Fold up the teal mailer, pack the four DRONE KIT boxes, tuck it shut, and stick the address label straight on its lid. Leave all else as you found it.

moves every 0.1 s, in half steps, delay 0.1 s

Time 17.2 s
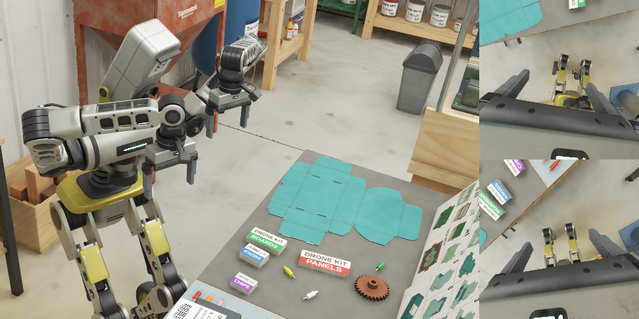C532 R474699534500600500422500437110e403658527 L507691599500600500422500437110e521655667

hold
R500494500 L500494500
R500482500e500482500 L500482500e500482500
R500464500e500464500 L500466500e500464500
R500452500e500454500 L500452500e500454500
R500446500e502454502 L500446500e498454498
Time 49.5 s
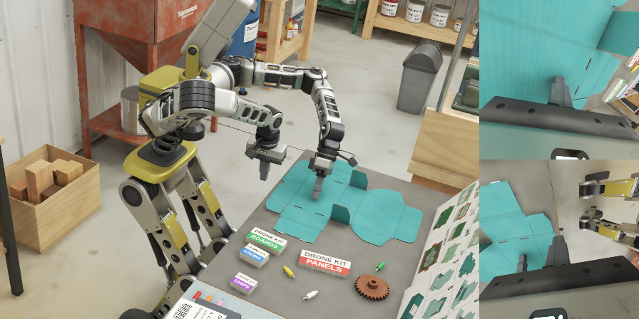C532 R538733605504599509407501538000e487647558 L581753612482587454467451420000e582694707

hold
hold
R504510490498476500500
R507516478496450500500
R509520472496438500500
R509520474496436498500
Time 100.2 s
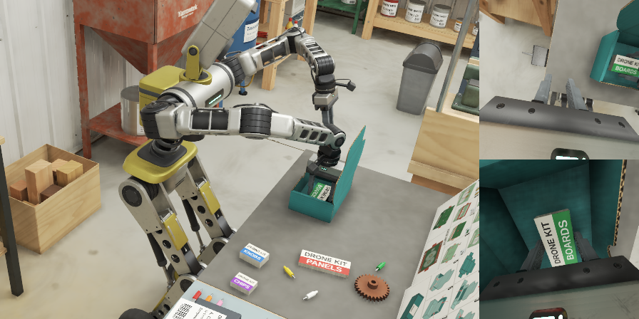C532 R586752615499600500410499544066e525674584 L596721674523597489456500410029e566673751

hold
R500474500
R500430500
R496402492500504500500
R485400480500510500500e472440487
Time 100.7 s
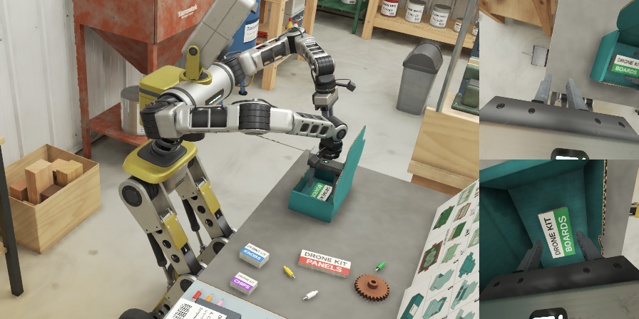C532 R586743615500600500410499544066e524671584 L596721674523597489456500410029e566673751

R469428455502524498500
R446466422504542496500
R429494398506554496503
R425500392506558494500
R435502392506558494500
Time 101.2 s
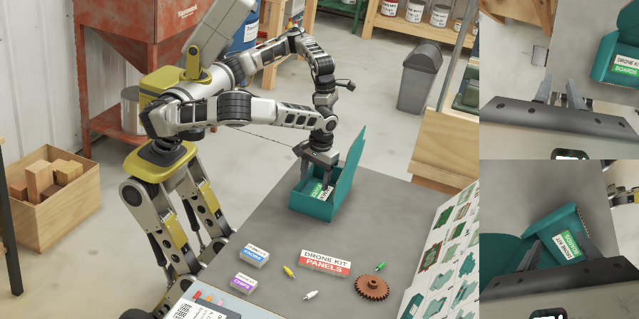C532 R575731600503600503426500567067e510658569 L596721674523597489456500410029e566673751

R448506386506560494500e416506427
R472512379504562494500e434530436
R502518376502564494500e460546449
R528524375502562494503
R544528377500560492500
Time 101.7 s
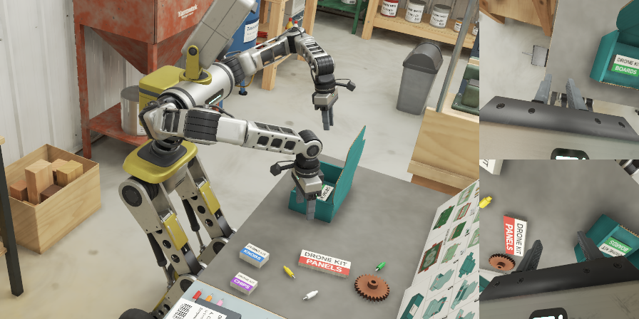C532 R567733566512599503480500598069e491662550 L595721674523597489456500410029e566673751

R550528378500560492500
R552528382500558492500
R541522407498546494500
R521510455498522496500
R508500490
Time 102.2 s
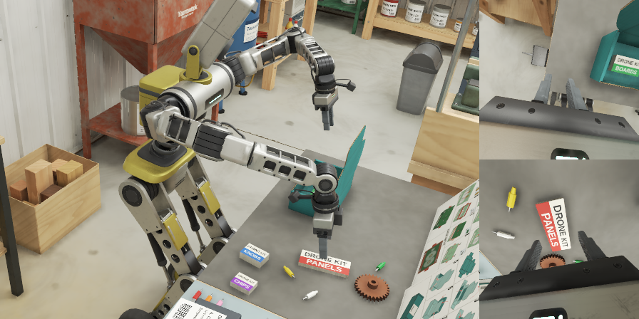C532 R578740537517598496528499596072e498672550 L596721674523597489456500410029e566673751

hold
R502500502
hold
R500506502
R500538500
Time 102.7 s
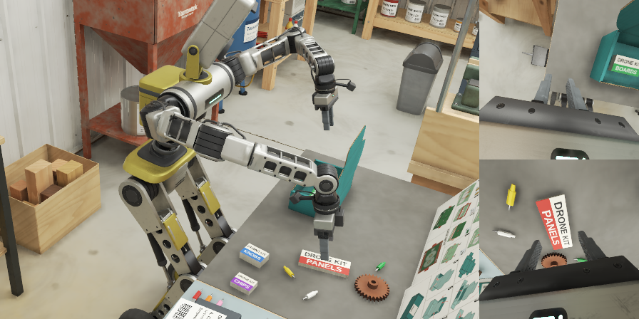C532 R579740537518598496528499596072e499672550 L596721674523597489456500410029e566673751

R500572500500502500500
R500568500e504542492
R500542500e500534492
R500518500e500518496
R500504500500500500460
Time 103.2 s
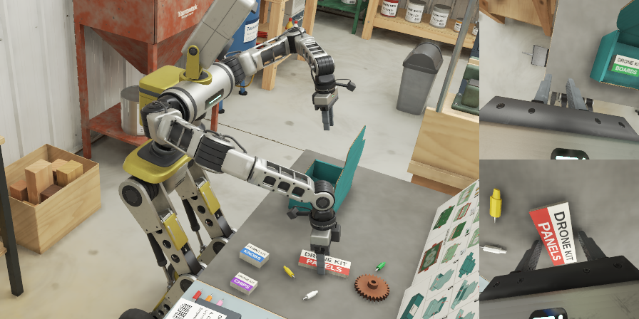C532 R579753537518598495528499596072e500680549 L596721674523597489456500410029e566673751

R500500500500500500460
R500500500500500500460
R500500500500500500490
R500498500500500500490
R500486500500500500490
R500468500
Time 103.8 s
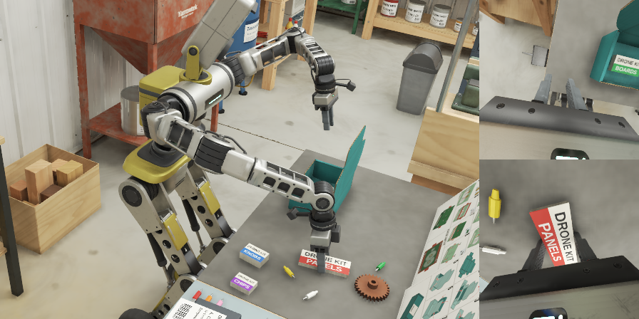C532 R579753537518598495529499596054e500680549 L596721674523597489456500410029e566673751

R500440500
R500420500
R500412500
R500418500
R500448500
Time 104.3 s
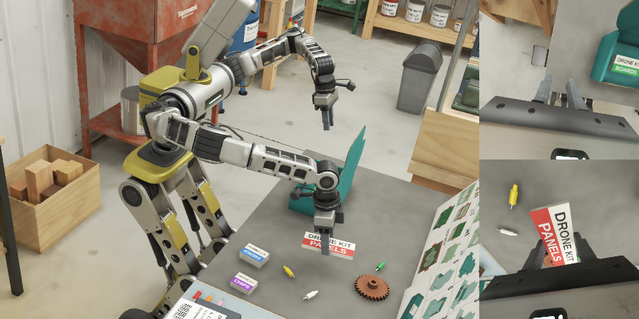C532 R579735537518598495529499596054e498673549 L596721674523597489456500410029e566673751

R500480500
hold
hold
R471500545500478500500
R443500588500454500500
R427496608500444498500
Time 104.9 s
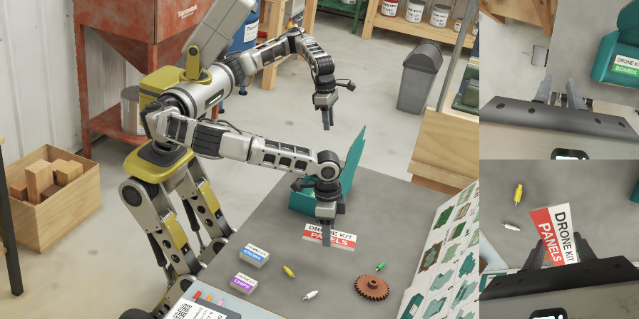C532 R577731540518598497523499597054e495670549 L596721674523597489456500410029e566673751

R429496612500442500500e439482480
R450500618502438502500e472484495
R474502623502436502500
R510502620500438502500
R540502615500442500500
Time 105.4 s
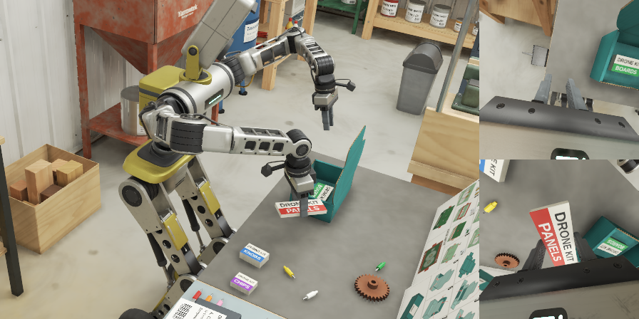C532 R562731567518598505475500597054e484666545 L595721674523597489456500410029e566673751

R559502608502446500500
R567502604502448500500
R569500602500448500500e590510565
R567502600500448498500e586512573
R561514590500452498500
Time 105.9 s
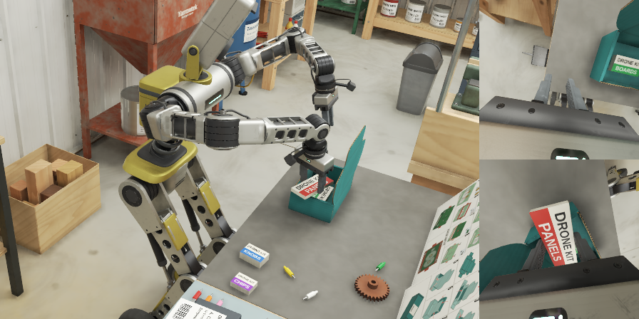C532 R576731599511598514426499568054e506668558 L596721674523597489456500410029e566673750

R550532576500460498500
R531558545500476498500
R512576516
R500566498
R498542498
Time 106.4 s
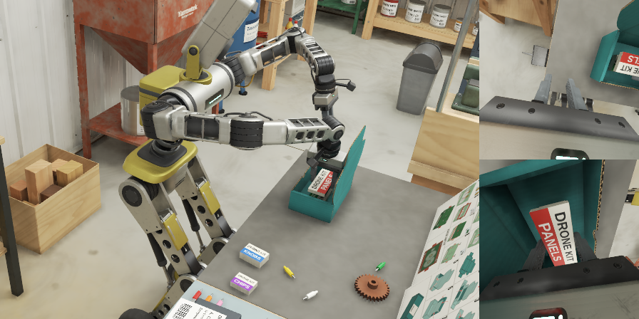C532 R586742616507598517410499543054e520677571 L596721674523597489456500410029e566673751

R500518498
hold
hold
hold
R500500500500500500513
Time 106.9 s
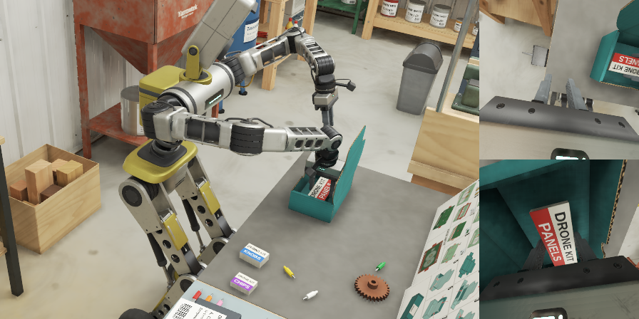C532 R586748615508598517410500544054e520679571 L596721674523597489456500410029e566673751

hold
hold
hold
R500480500
R500436500
R490412486
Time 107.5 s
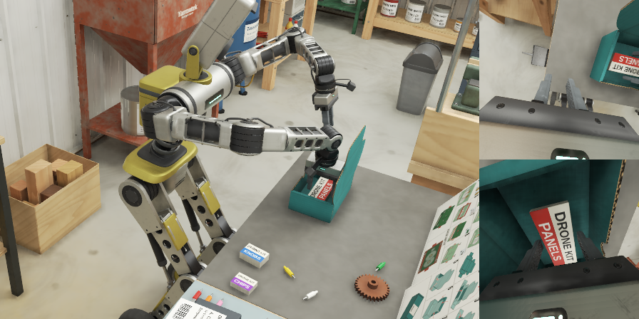C532 R586747615508598517410500544067e520679571 L596721674523597489456500410029e566673751

R469426459498502502500
R448460430496504504504
R431490408494506504500e432476434
R423508396494506504500e422484430
R421512394494506504500
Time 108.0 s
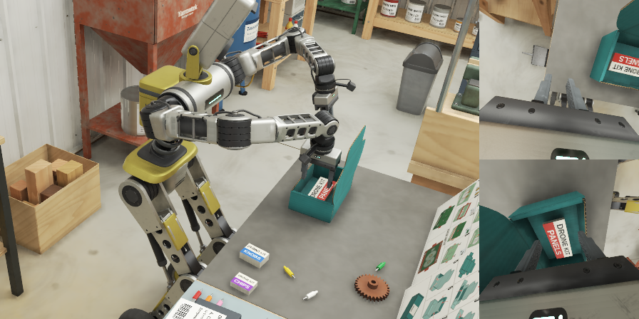C532 R578732605507599515411500546071e509670560 L596721674523597489456500410029e566673751

R421512394492506504505
R421514394492506506500
R421514394492506506500
R421512392494506506500
R423512392494506504505e413510469
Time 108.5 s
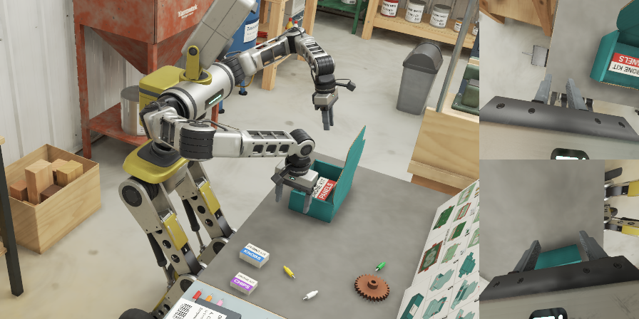C532 R556736573504600508414500551076e486671544 L596721674523597489456500410029e566673751

R423514394492506504500
R421512396492506506503
R421512394492506506500
R437510412494504504500
R467506455
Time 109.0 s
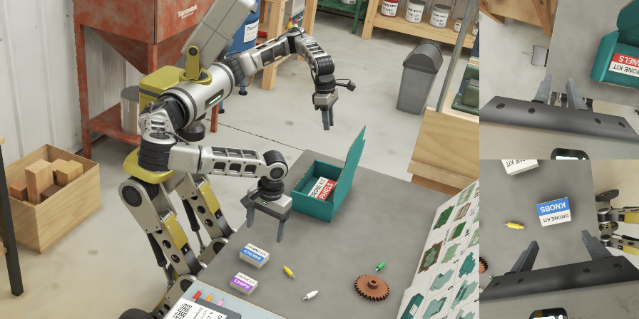C532 R535739545501600502417500556084e464676537 L596721674523597489456500410029e566674751

R492502488
hold
hold
hold
R498540502
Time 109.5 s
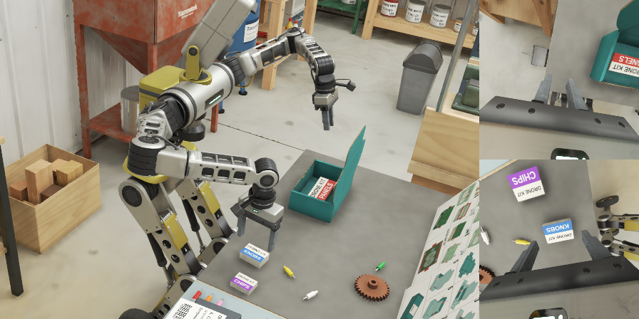C532 R531739539500600500417499556084e459677536 L596721674523597489456500410029e566674751

R498576502e510512498
R496572502e508512498
R500540500
R500518500500502500500
R500506500500502500460
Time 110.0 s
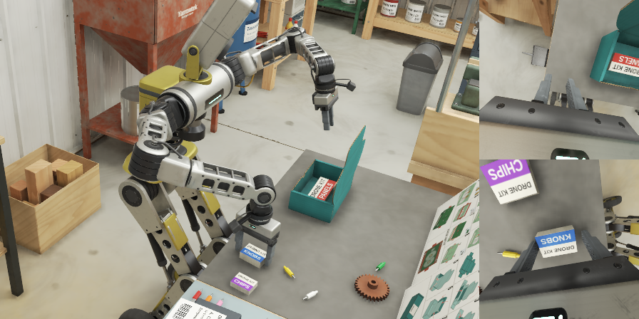C532 R531753539499600500417499556084e461680536 L596721674523597489456500410029e566673751

R500500500500500500460
R500498500500500500460
R500500500500500500490
R500496500500500500490
R500484500500500500490
R500468500
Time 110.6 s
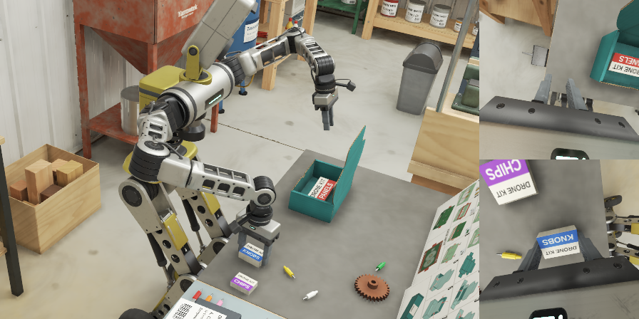C532 R531753539499600500418499557065e461680536 L596721674523597489456500410029e566673751

R500444500
R500424500
R500412500
R500418500
R500448500
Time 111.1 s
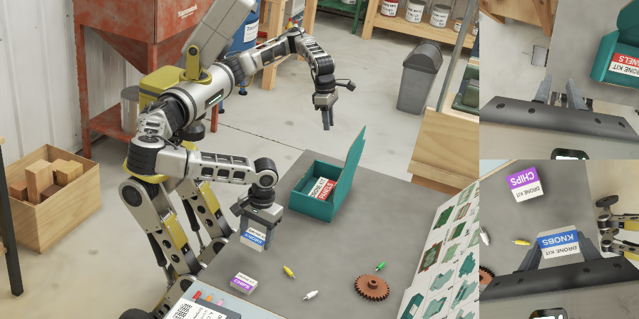C532 R531737539500600500418499557065e459676536 L596721674523597489456500410029e566673751

hold
hold
hold
R531500541500498500500e532482505
R563500580500494500500e568470512
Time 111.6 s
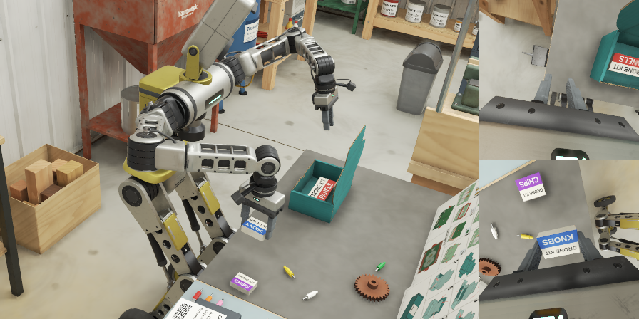C532 R531731539499600500418499557065e459675537 L596721674523597489456500410029e566673751

R577500600498494500500
R577500600500494500500
R575500598502494498500
R573500596502494498500
R573500594500494498500e589484543
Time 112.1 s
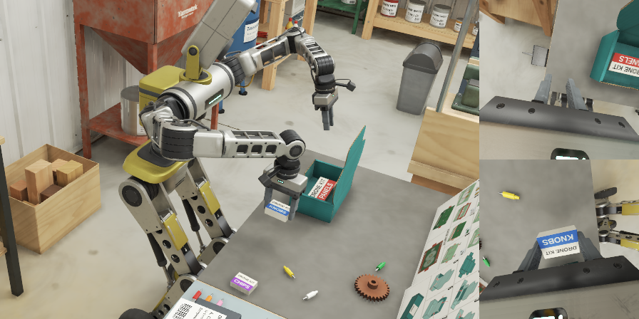C532 R549731563499600500415499553065e481668542 L595721674523597489456500410029e566673750

R573500592500494500500e588484551
R571502592500494500500
R571502592500494498500
R571500592500494498500
R569500590
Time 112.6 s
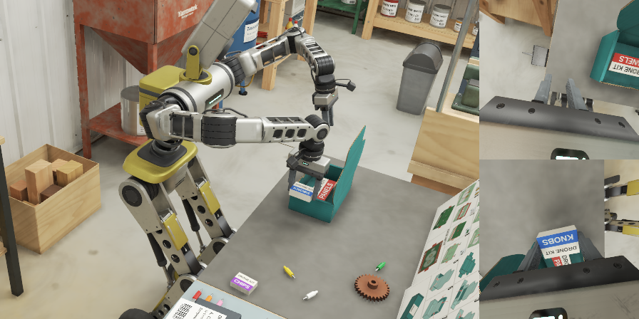C532 R567731588499600500412499548065e504666557 L596721674523597489456500410029e566673751

R567506586502496500500
R560518578502494500500
R540546549500496498500
R517568517e519526517
R502560500
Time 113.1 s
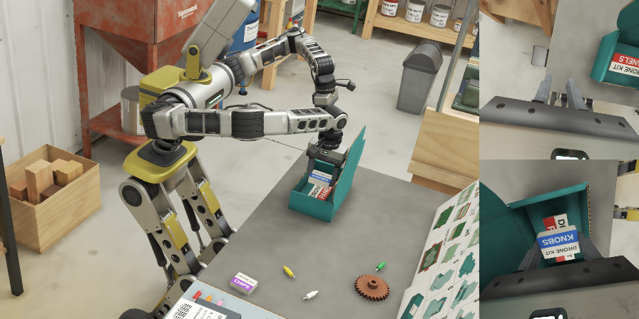C532 R582734609499600500410498544065e521671575 L596721674523597489456500410029e566673751

R498536498
R500516498
hold
hold
hold
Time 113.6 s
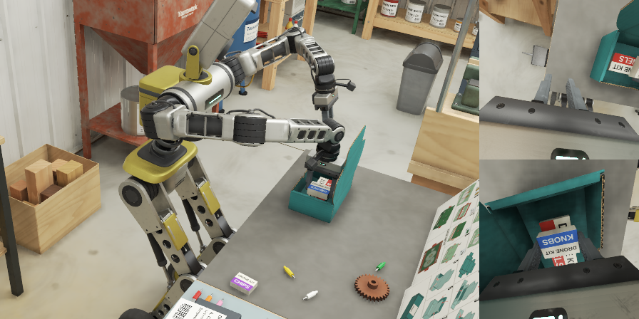C532 R583745610500600500410500544065e522675575 L596721674523597489456500410029e566673751

hold
R500500500500500500513
hold
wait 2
R500492500
R500456500
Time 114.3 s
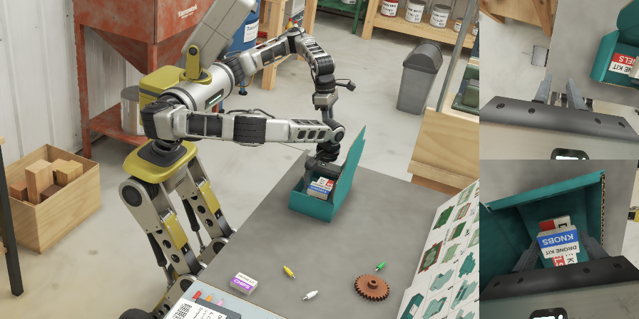C532 R583745610500600500410500544078e522675575 L596721674523597489456500410029e566673751

R496422494
R477430465502500500500
R456464429504502498500
R443490406506504498500
R437504400506504498500
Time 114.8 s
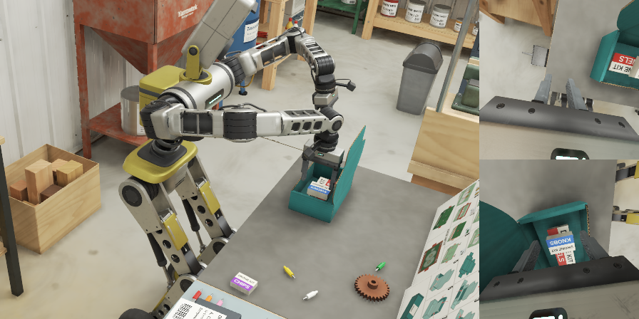C532 R579732602500600501411500545078e515668568 L596721674523597489456500410029e566673751

R435510400504502498500
R435510400504502498500e416502435
R437508400506504498500
R437508398506504498500
R437510398504504500500
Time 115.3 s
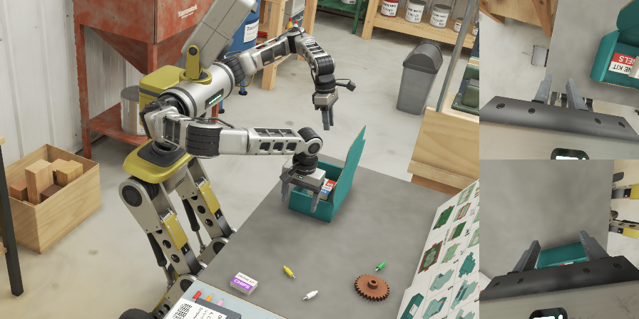C532 R560734572504600507412500548078e493669548 L596721674523597489456500410029e566673751

R435510398504502500497
R435508400504502498500
R437508398504504496500
R437510398504504498500e429520484
R435510398504504498500e438516490
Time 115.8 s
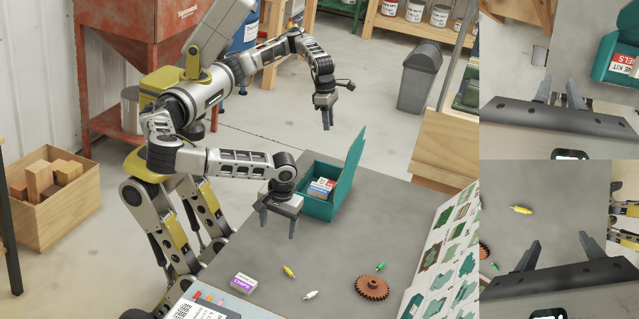C532 R544736545507599511414500550075e470676538 L595721674523597489456500410029e566673751

R437508400504504498500
R437508400504502498500
R437510398506502498500
R441510404504504498500
R462506441
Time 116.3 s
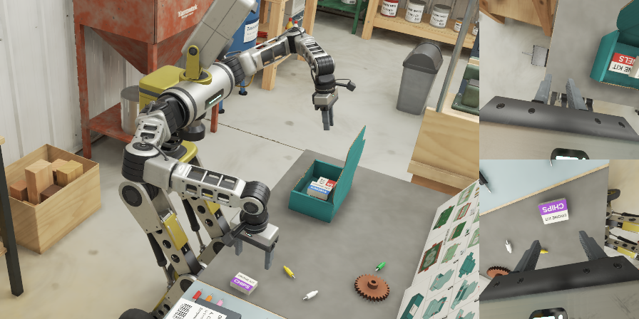C532 R527739517509598516415499553075e456681535 L596721674523597489456500410029e566673751

R487502480
R500498500500500500500
hold
hold
R498540502
R496576504500502500500
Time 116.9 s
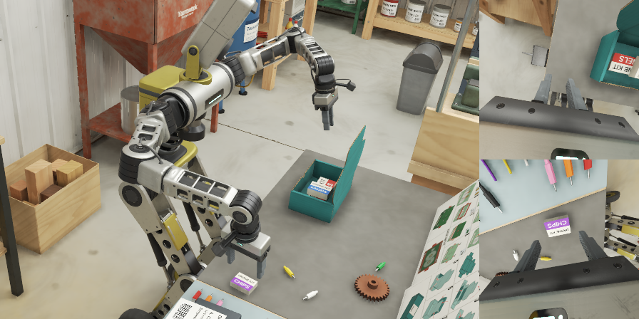C532 R524739512510598517415499553075e454683535 L596721674523597489456500410029e566673751

R496574502
R498542500e502502500
R500516500e502498500
R500504500500500500460
R500502500500500500460
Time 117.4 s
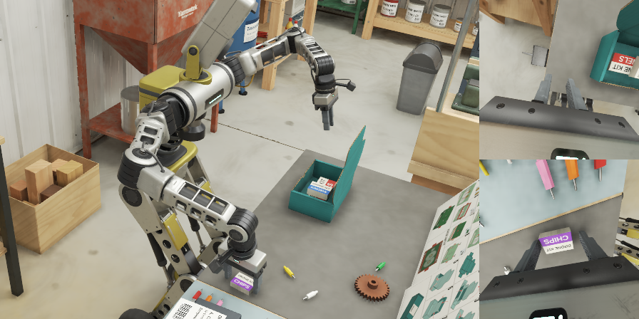C532 R524752513510598517416499554075e454685535 L596721674523597489456500410029e566673751

R500500500500500500460
R500500500500500500490
R500498500500500500490
R500486500500500500490
R500468500
R500442500
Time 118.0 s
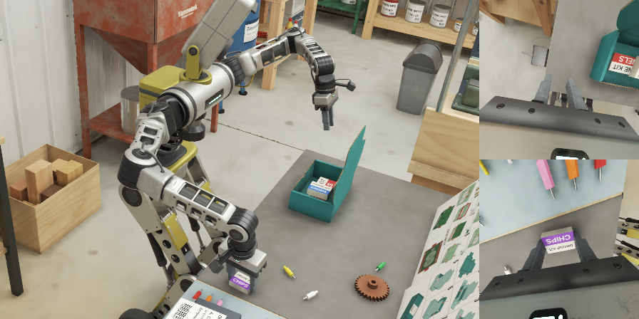C532 R523752513510598517416499554054e454686535 L596721674523597489456500410029e566673751

R500422500
R500412500
R500418500
R500450500
R500482500
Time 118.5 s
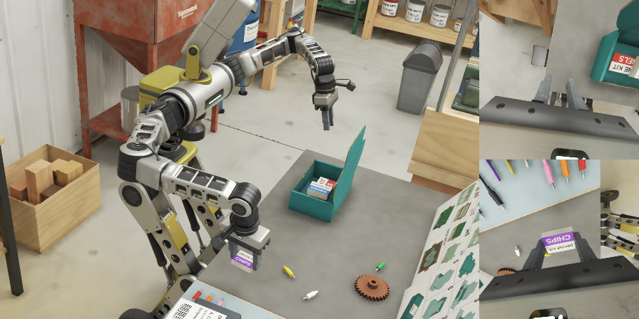C532 R523732513510598517416499554054e453681536 L596721674523597489456500410029e566673751

hold
hold
R527502543e506490502
R555502586500498500500
R567500606498496500500
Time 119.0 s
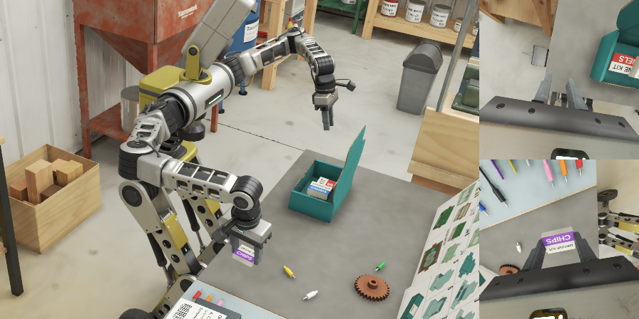C532 R524730513510598517416499554054e454680536 L596721674523597489456500410029e566673751

R567500606500496500500
R565500604502496500500
R565500604e554476508
R565500606500496498500
R565500604
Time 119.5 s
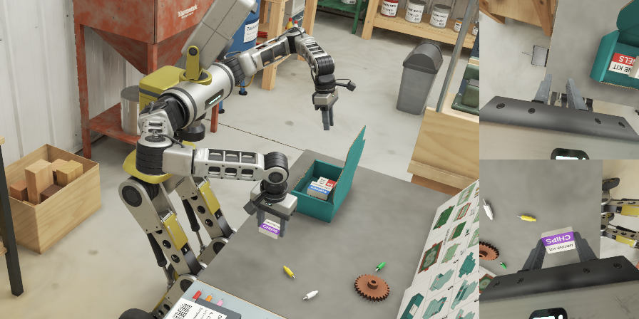C532 R542730544509598517414499551054e466675537 L596721674523597489456500410029e566673751

R565502602502496500500
R563500600
R563500600500498500500
R561500598500496498500e579482538
R561500596
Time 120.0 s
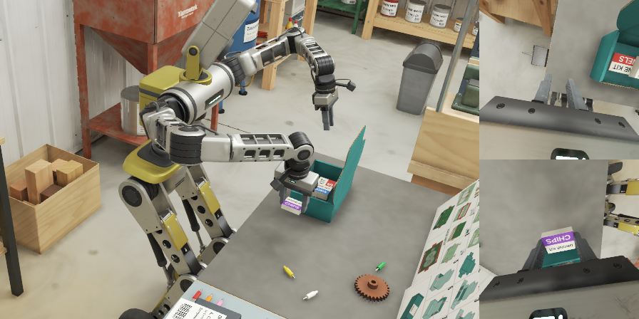C532 R559730572508598517413499549054e485671543 L596721674523597489456500410029e566673750

R561500596500498498500
R561500596500498500500
R561500596500496500500
R561500596
R559502596500496498500e566500572
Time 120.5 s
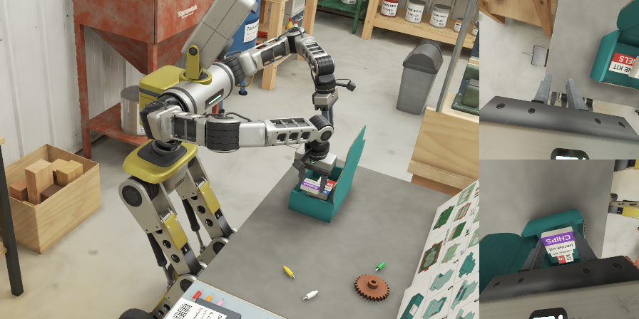C532 R575730598507598517411499546054e506669557 L596721674523597489456500410029e566673751

R559506592e562504576
R553516584500498498500e556514574
R534544555e537526547
R515568520
R502562500
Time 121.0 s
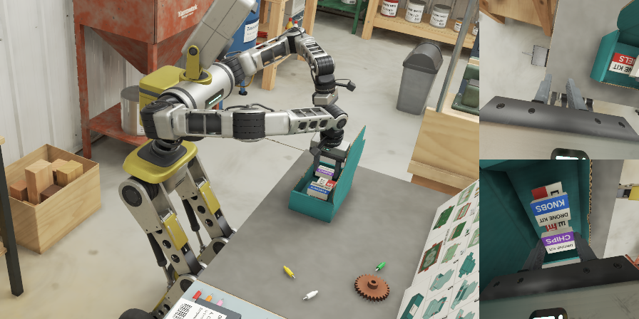C532 R588733620507598517410499544054e521672576 L596721674523597489456500410029e566673751

R500538498
R500516500
hold
hold
hold
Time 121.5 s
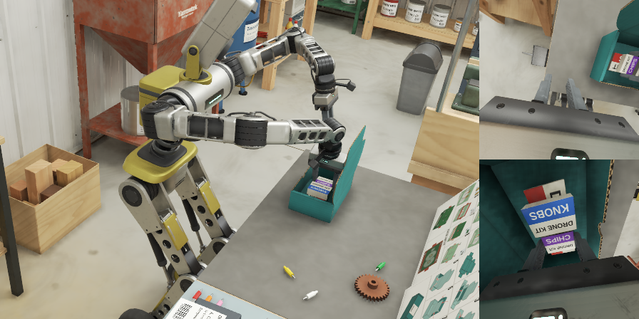C532 R589744621508598517410500544054e523677576 L596721674523597489456500410029e566673751

R498500500500500500514 L506490486502474504500
R500494500 L509480470502448510500
R500460498 L509474460502438512500
R498424496500500500494 L509474462502438510500
R483408479498500502500 L507474462500438510500
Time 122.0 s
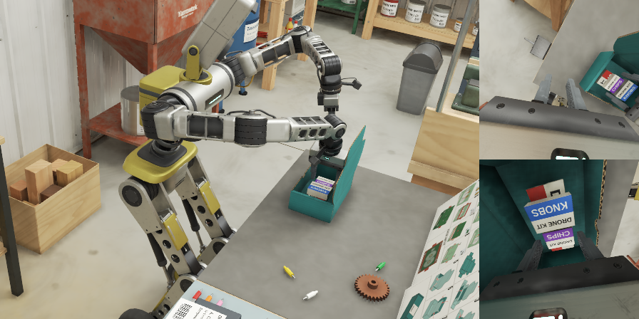C532 R588739621508598517410500544068e522676576 L597717668519598498490500401029e570669741

R467412457496500504488 L507476462500438510500e510470440
R454418441492498506500 L509476462498440510500e506472444
R448422436490498506491 L509474462496440510503e504478448
R446426432490500506500 L509474462496438510500
R448428426492500508491 L509474462496438510500
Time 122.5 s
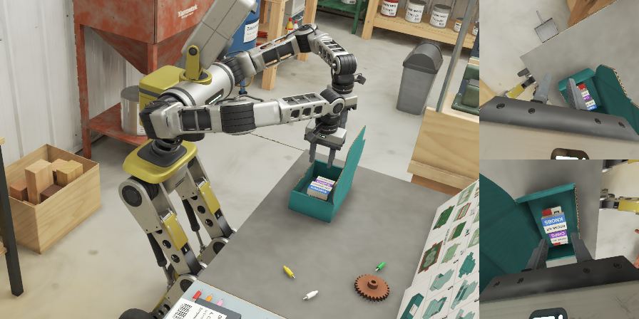C532 R578716608505599511410499544045e513663569 L600710658508600504545500411032e574662726

R457438415490500508500 L509476460494440508500
R473452409490500508496e467478483 L513476460492440508500
R507476410492500506500 L529480451492442508500
R544496419494500504500 L546486445494448508500
R568512438 L562500446496468504500
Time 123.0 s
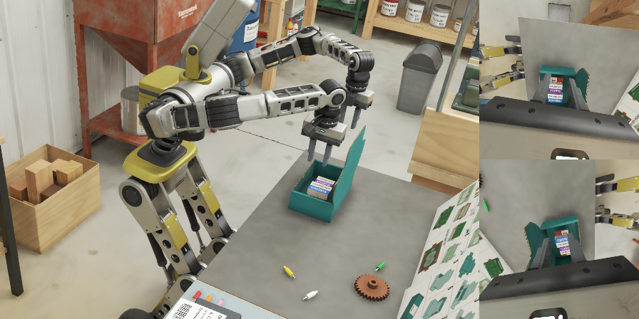C532 R574704585499600504410498544032e504657563 L605704646498600500585502448032e575659712

R577516456 L571510452
R555512476498500500500 L551510468
L522504487
L504498500500500498500
hold
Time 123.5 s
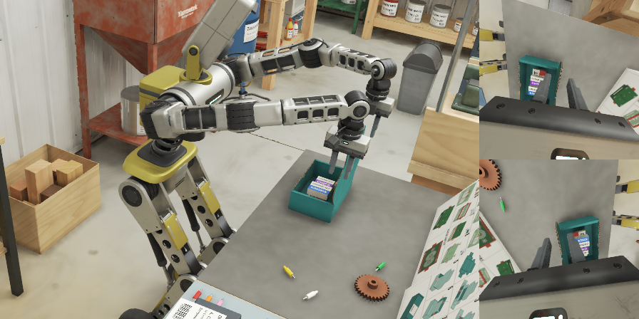C532 R586706577498600503410497544032e516664573 L617705638496600499590503456032e575663695

L500502500
R502514500500502500500 L498518500
R502530500500504498500 L496536500
R502542500498504498500 L498546500500498500500
R502544500 L500546500
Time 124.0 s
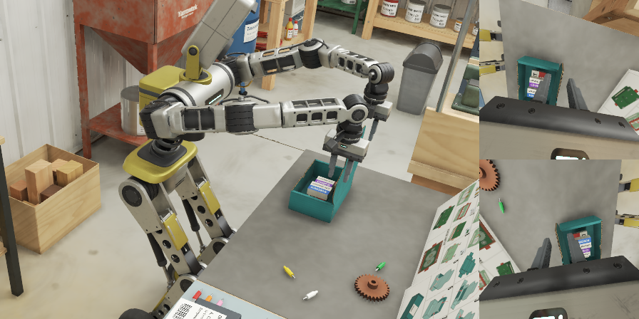C532 R587710577499600503411498546032e516665572 L616710638497600499590502456032e576664696

R500530502 L500530502
R500512500500500500468 L500512500500500500468
hold
hold
hold
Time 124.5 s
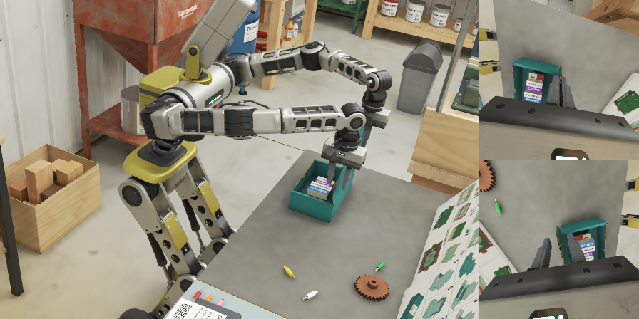C532 R587715577499600502411499546032e515667570 L616715638497600499590502457002e577667698

hold
hold
R500500500500502500500 L498500502
R496500504500520500500 L492500502502482502500e496490504
R488500508500540500500 L486500504502460502500e494484510
R486500512500552500500 L482500505502446500500
